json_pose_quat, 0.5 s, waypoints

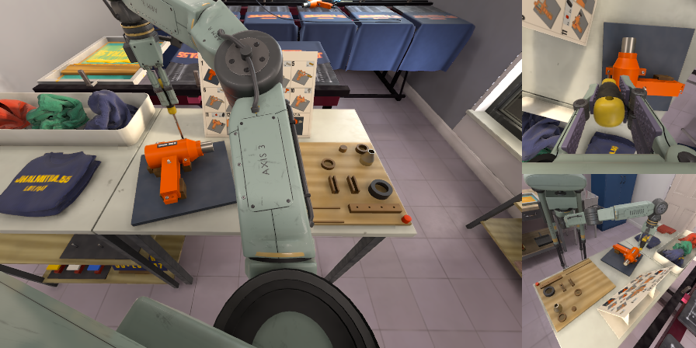R 650 461 235, 3 -5 -100, -78 -62 0, 30. Base. Head 20 50. Camera 228 26 536, 60 22 -77, 34 -94 0
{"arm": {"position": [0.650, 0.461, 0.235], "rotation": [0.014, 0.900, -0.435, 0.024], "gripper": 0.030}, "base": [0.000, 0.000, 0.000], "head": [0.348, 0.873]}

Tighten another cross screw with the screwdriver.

{"arm": {"position": [0.651, 0.464, 0.235], "rotation": [-0.003, 0.993, 0.111, 0.032], "gripper": 0.022}}
